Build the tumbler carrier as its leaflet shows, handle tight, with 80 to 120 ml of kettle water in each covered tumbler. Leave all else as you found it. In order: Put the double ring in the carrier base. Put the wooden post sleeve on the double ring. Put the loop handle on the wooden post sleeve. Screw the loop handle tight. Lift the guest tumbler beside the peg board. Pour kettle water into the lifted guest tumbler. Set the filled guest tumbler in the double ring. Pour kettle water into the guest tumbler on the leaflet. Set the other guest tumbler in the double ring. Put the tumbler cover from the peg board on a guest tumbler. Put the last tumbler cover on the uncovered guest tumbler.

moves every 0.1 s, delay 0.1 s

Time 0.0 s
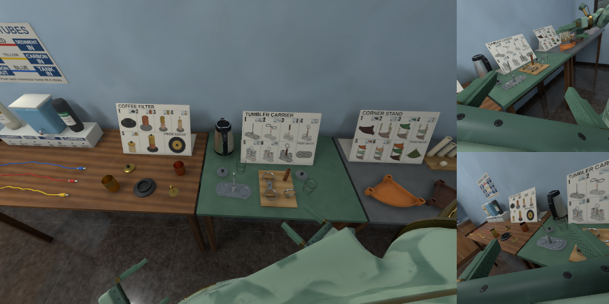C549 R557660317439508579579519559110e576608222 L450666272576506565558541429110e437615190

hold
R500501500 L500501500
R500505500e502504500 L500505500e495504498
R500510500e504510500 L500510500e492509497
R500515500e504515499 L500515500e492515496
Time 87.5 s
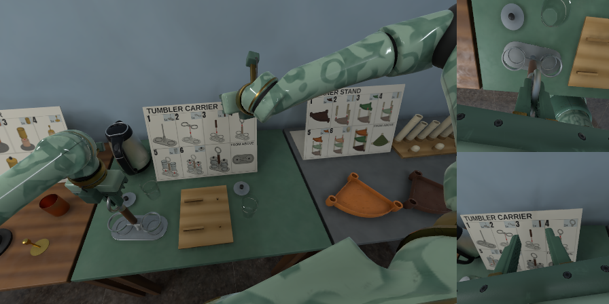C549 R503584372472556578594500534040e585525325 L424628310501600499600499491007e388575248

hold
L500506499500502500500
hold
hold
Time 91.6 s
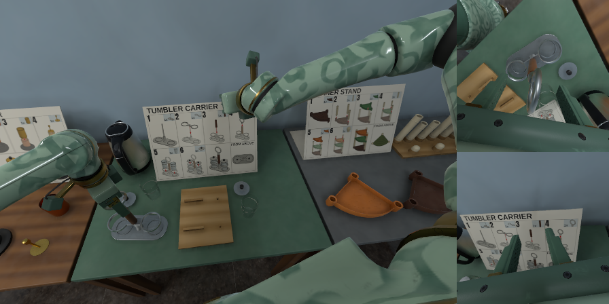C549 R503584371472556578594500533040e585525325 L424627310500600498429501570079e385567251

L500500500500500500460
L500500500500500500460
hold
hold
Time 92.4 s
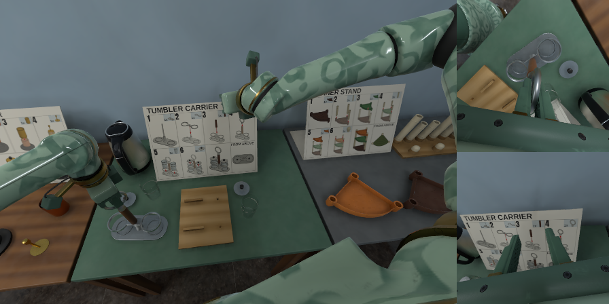C549 R503584371472556578594500533040e585525325 L424627310500600498436501577007e385567250

L500505498500535500500
L500506498500522500500
L500506498500509500500
hold
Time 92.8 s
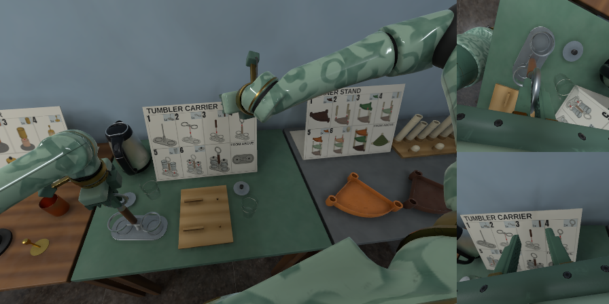C549 R503584372472556578594500533040e585525325 L424627310500600499473501596007e385568250

L500506498499502500500
hold
L500506498499504500500
L500506498499516500500
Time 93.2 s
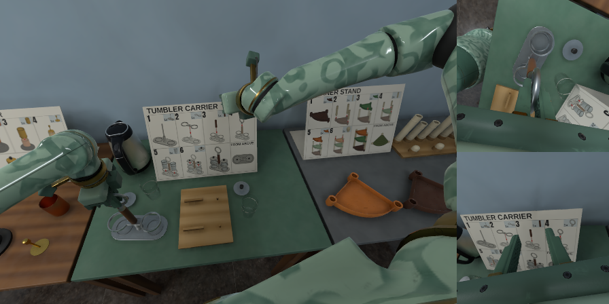C549 R503584372472556578594500533040e585525325 L424627310500600499476501597007e385568250

L500506498499527500500
L500506498499521500500
hold
hold
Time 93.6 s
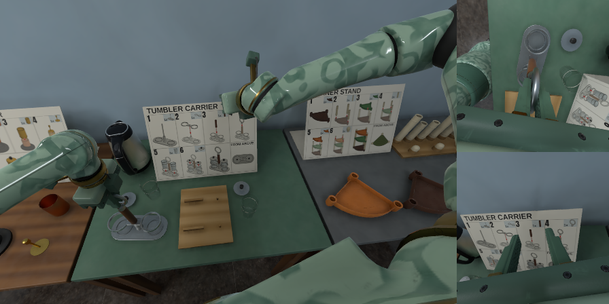C549 R503584372472556578594500534040e585525325 L424628310500600499500501600008e386569250

L500505498500504500540
L500505498500504500540
L500505499499503500540
L500500500500501500540
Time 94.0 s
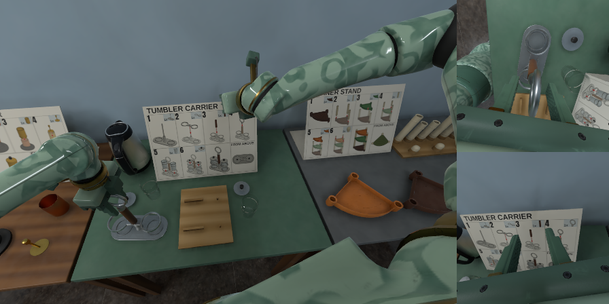C549 R503584371472556578594500533040e585525325 L424629309500600498503502600054e386570249

hold
hold
L500498500
L500490500
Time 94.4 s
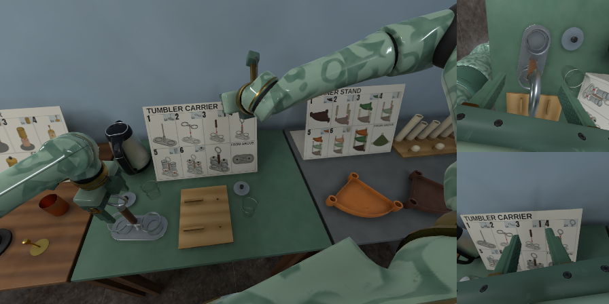C549 R503583371472556578594500533040e585525325 L424629310500600498503502600084e386570249

L500480500
L502466499500501501500
L506461499501504502500
L521480499506512505500e504496508
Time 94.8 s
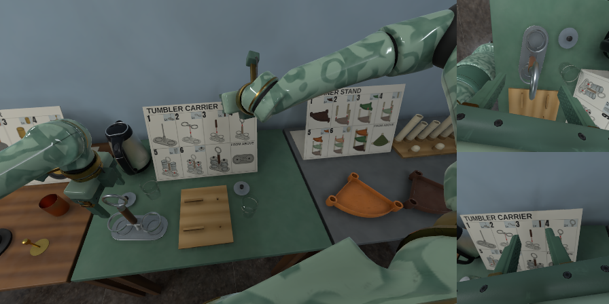C549 R503584371472556578594500533040e585525325 L425618310499600499505501600084e384565251

L536505499510521508500
L541519500511526509500
L540521503512527510500
L539520504513527509500
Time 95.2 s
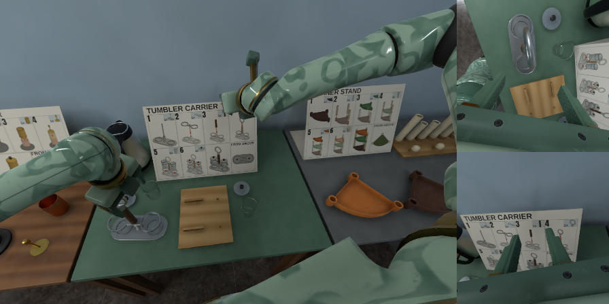C549 R503583371472556578594500533040e585524325 L439620310490598515536490593084e389568254

L539519504513527508500
L539517505512527508500
L539515505513528507500
L540513505513528507500
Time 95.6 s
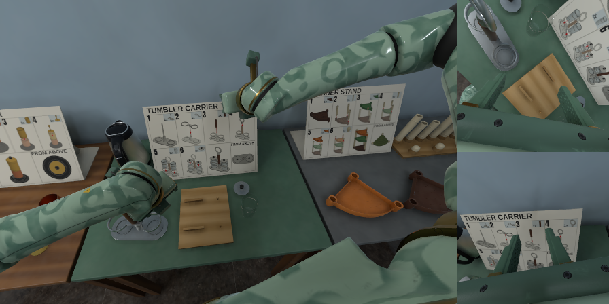C549 R503583371472556578594500533040e585524325 L456628312489592537572482567084e398578257

L540512503513528507500
L542511502513528506500
L543509502514528506500
L544508501514528506500
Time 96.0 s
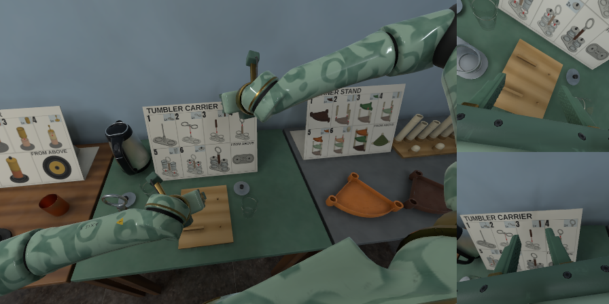C549 R503583371472556578594500533040e585524325 L471633314499584554592480533084e404583258

L545507499514528505500
L546506498515527505500
L547505498515527505500
L548505497515527505500
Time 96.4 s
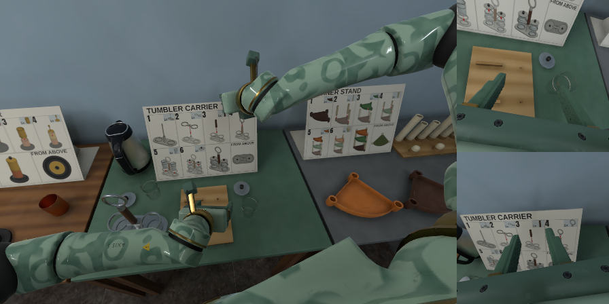C549 R503583371472556578594500533040e585524325 L493637314520570569598487484084e411585262

L546505497514525504500
L537504496511520503500
L526502497508514502500
L513501499504507501500
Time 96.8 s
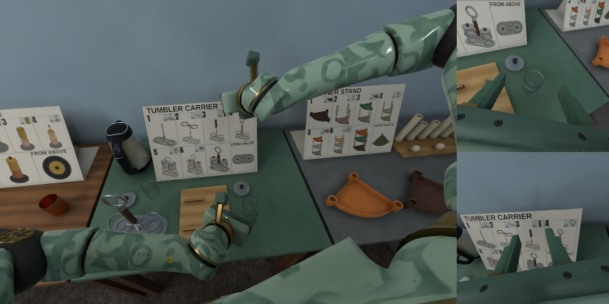C549 R503583371472556578594500533040e585524325 L511638313540559571588499452084e420584267

hold
hold
hold
L501506502
L502513506
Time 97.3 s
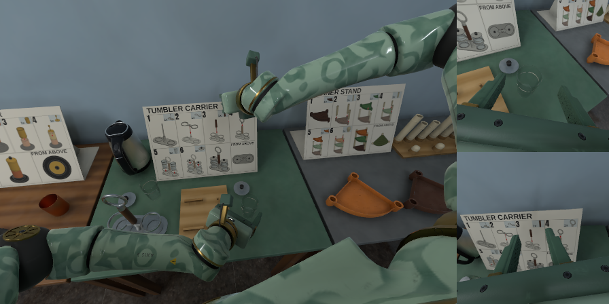C549 R503583371472556578594500533040e585525325 L513639313542557570586500449084e421584268

L504521510500501500500
L505526513
L507523514
L508518514
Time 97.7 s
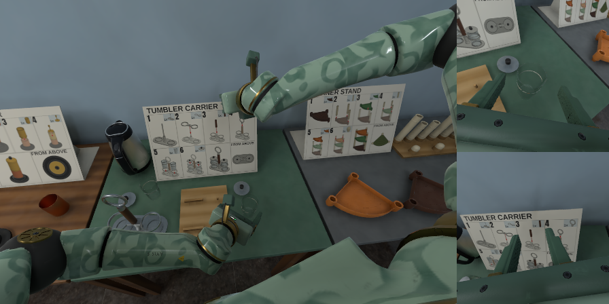C549 R503583371472556578594500533040e585525325 L514647317542557570586500448084e426586267

L508513513
L507511512
L506509511
L506507509
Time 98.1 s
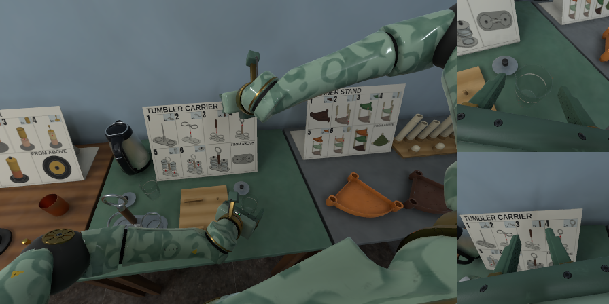C549 R503583371472556578594500533040e585524325 L517654323543557570586500448084e433588268

hold
hold
hold
L500500500
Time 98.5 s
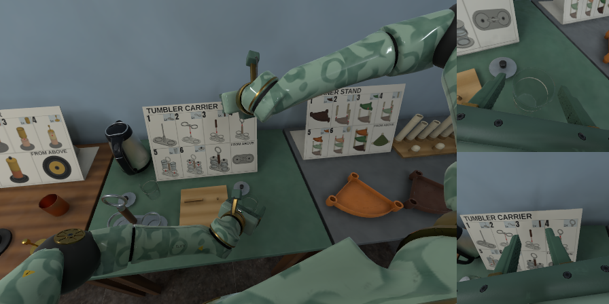C549 R503583371472556578594500533040e585525325 L519656326543557570586500448084e436589268

hold
L500500500500500500470
hold
hold
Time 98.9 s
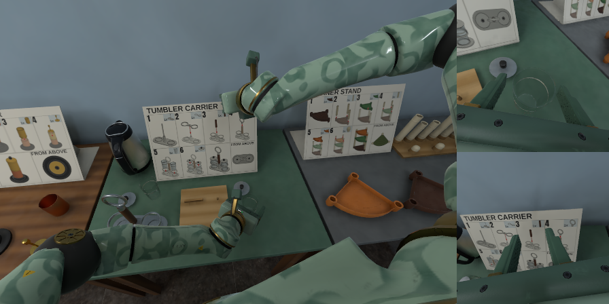C549 R503583371472556578594500533040e585525325 L519656326543557570586500448066e436589268

L500499499
hold
L500499500500500500496
hold
hold
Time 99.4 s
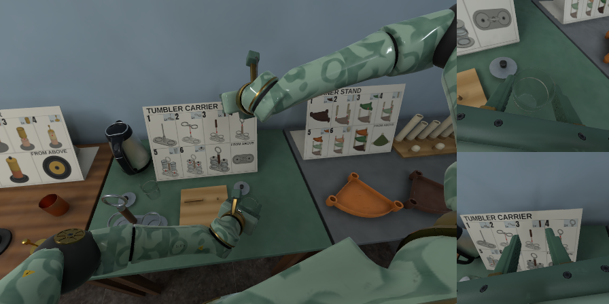C549 R503583371472556578594500533040e585524325 L519656326542557570586500448057e436588268

hold
L499491499
L495481500500499500500
L481474503500496500500
L468471504500493499500
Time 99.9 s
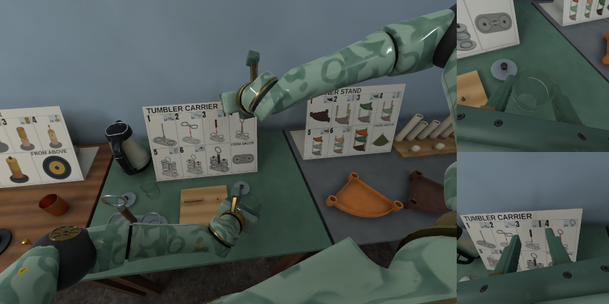C549 R503583371472556578594500534040e585524325 L518652326542557570586500449057e434587269

L457471506501490499500
L452472507501489500500
L451473507500489500500e464484495
L450473507500489500500e465482493
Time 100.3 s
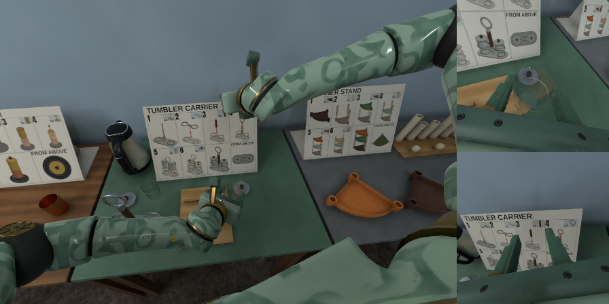C549 R503583371472556578594500534040e585525325 L501640328533557575592500460057e419581268

L450473507500489500500e466484490
L450473506500489500500e468484489
L450473506501488500500e469483488
L449473506501488500500
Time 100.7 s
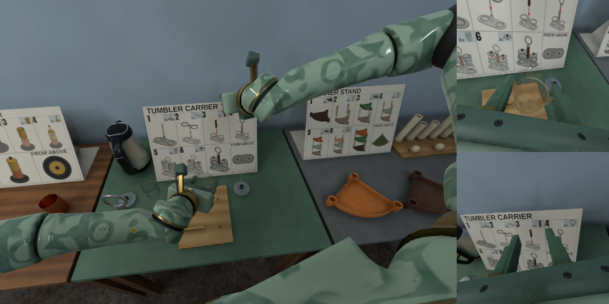C549 R503584372472556578594500534040e585525325 L482630330522558579596499473057e404574265

L449474506500489500500
L449473505500489500500
L449473505500489500500
L449474505500489500500
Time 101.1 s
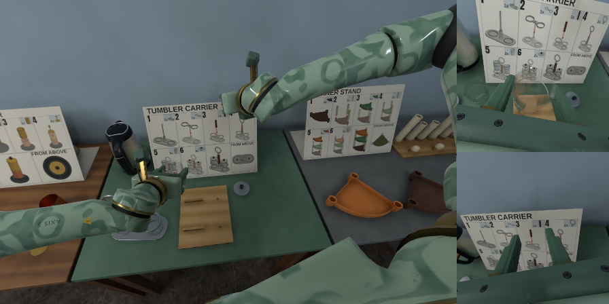C549 R503584372472556578594500534040e585525325 L458617333507557582600499492057e391566258

L449473504500489500500
L449473504501488500500
L450474504501489501500
L450474504500489501500
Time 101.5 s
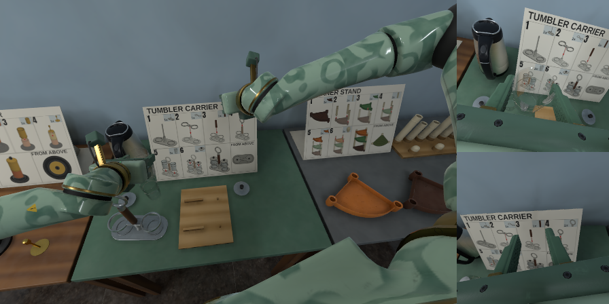C549 R503584372472556578594500534040e585525325 L439607335496557582600499506057e382558250

L452475503500489500500
L456477503500490500500
L467482502500493500500e492486489
L478488501500495500500e495490493
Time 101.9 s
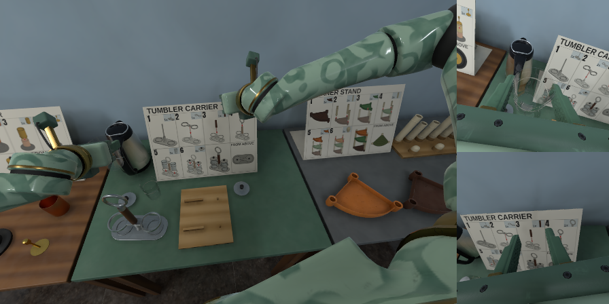C549 R503584372472556578594500534040e585525325 L416596336481557580597499523057e376550243

L490494500e498496497
L497497500e500498500
hold
hold
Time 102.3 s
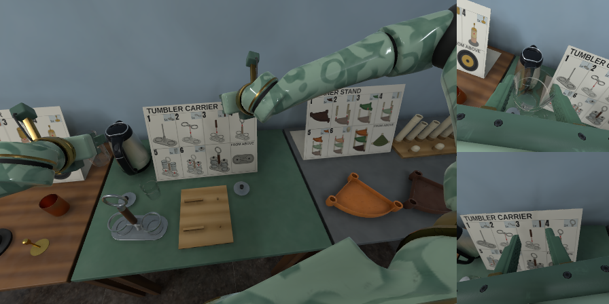C549 R503584372472556578594500533040e585525325 L410593337478558579596499528057e374547241

hold
B500503500
B501507499
B503512499
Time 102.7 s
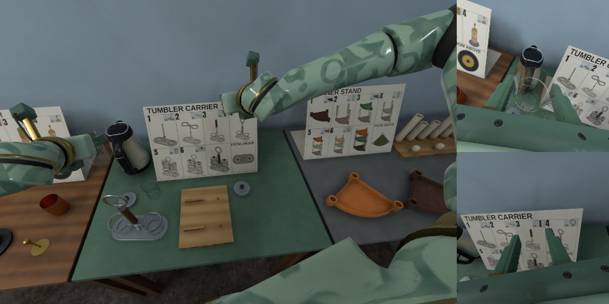C549 R503584371472556578594500534040e585525325 L410593337478557579596500528057e374547241

B503518498
B504523498
B505528497
B506533497
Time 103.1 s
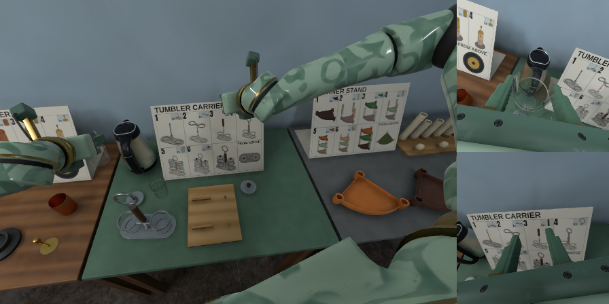C549 R503584372472556578594500534040e586525325 L410593337478557579596499528057e376547241

B507538497
B507542496
B508546495
B509550495
